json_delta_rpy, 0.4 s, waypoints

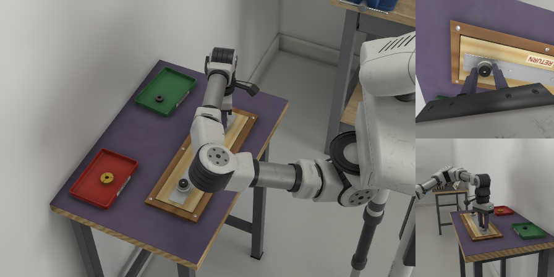R 568 -291 44, 1 0 -100, -5 100 0, 33. Base. Camera 492 1043 1496, 6 -65 -75, -100 -6 -3

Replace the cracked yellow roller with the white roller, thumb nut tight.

{"arm": {"position": {"x": -0.6, "y": 0.2, "z": 0.7}, "rotation": {"roll": -0.4, "pitch": 0.4, "yaw": 46.9}, "grip": 0.11}}
